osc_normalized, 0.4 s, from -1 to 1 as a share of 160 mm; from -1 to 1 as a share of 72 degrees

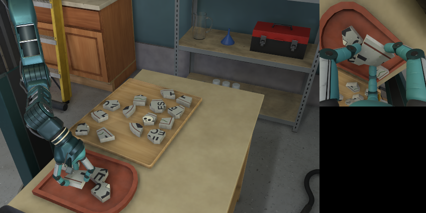R 503 -329 123, 1 1 -100, -98 -18 -1, 54, tips 0 -34 152, 30 17 152, -31 18 152. Base. Camera 1062 -829 899, -36 72 -59, 90 44 -2

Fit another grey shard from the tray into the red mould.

[-0.033, -0.050, -0.001, 0.000, -0.003, -0.046, 0.47, 0.000, 0.000, 0.000, 0.000, 0.000, -0.006, 0.000, 0.000, 0.000, 0.000, 0.000, 0.000]
